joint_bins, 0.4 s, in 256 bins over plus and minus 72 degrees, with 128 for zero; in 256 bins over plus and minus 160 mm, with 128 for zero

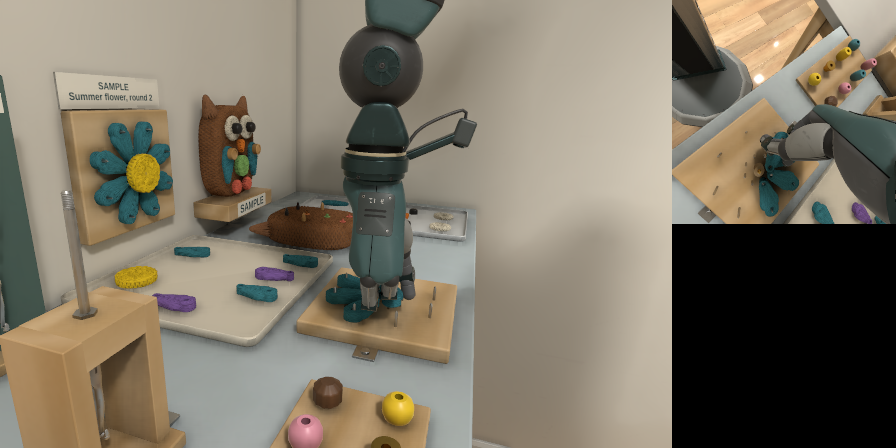R joints -35 44 121 15 -83, 384 186 53, 29 -53 -80, -37 71 -60, 0, tips 45 50 118, 21 42 63, 5 40 109. Torso joints 717. Base. Camera 154 565 259, 60 -75 -29, -78 -63 3

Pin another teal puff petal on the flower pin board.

127 128 129 127 127 0 128 128 128 128 128 128 128 128 128 128 128 128 128
